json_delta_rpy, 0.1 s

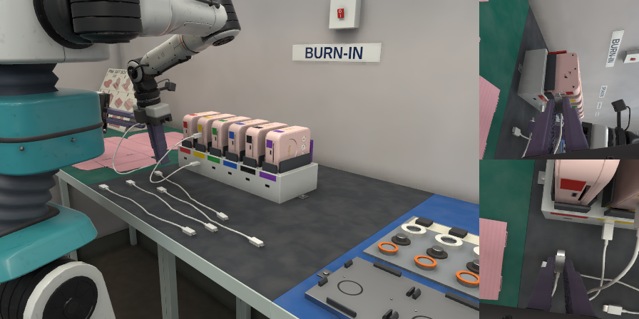R 451 46 49, 16 -5 -99, -30 -95 0, 15. L 501 170 138, 37 -91 -18, 11 -15 98, 12. Base. Camera -336 -681 349, 83 49 -28, 51 -86 0

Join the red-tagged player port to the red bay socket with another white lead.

{"right": {"position": {"x": 9.1, "y": -3.4, "z": -0.4}, "rotation": {"roll": 0.0, "pitch": 0.0, "yaw": 0.3}, "grip": 0.00}, "left": {"position": {"x": -1.7, "y": -1.6, "z": -2.1}, "rotation": {"roll": -1.6, "pitch": -0.8, "yaw": -3.7}, "grip": 0.00}}
